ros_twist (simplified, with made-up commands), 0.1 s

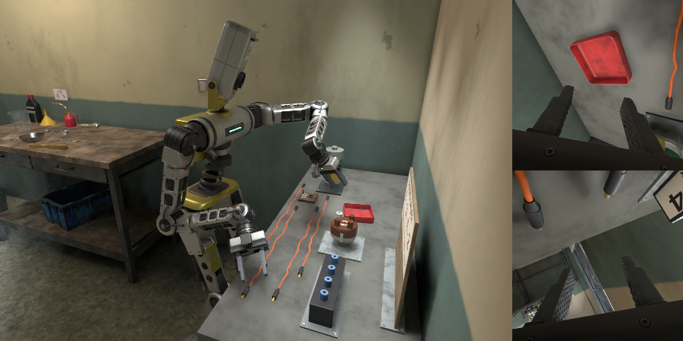R 413 -340 89, 60 -66 -45, 79 54 27, 56. L 457 231 171, 45 40 -80, -89 28 -36, 56. Base. Camera 830 -971 717, -50 78 -37, 84 54 -1

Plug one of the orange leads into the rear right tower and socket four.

right_twist: {linear: {x: -0.032, y: 0.009, z: -0.028}, angular: {x: 0.14, y: 0.36, z: -0.33}}
right_gripper: {position: 0.056}
left_twist: {linear: {x: -0.165, y: -0.042, z: -0.112}, angular: {x: 0.33, y: 0.41, z: 0.39}}
left_gripper: {position: 0.056}
cmd_vel: {linear: {x: 0.000, y: 0.000}, angular: {z: 0.00}}
